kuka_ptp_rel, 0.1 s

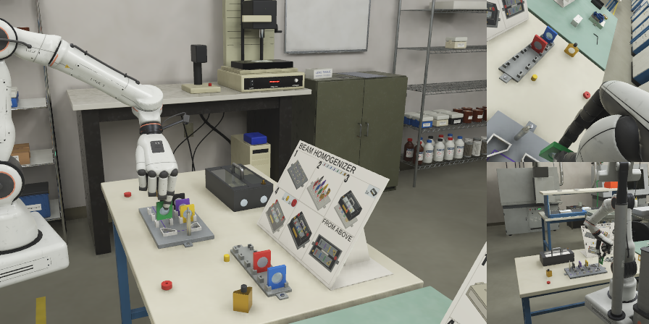R joints 10 0 122 -54 78 89, 449 -167 130, 2 14 -99, -27 -95 -14, 0, tips 21 51 177, 23 77 179, 9 63 95, -14 59 84, -30 58 76. Torso joints 529. Camera -135 -1315 625, 58 76 -29, 80 -60 0

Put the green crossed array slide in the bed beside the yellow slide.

PTP_REL {A1 -1.93, A2 1.27, A3 -1.15, A4 1.26, A5 0.95, A6 0.84}
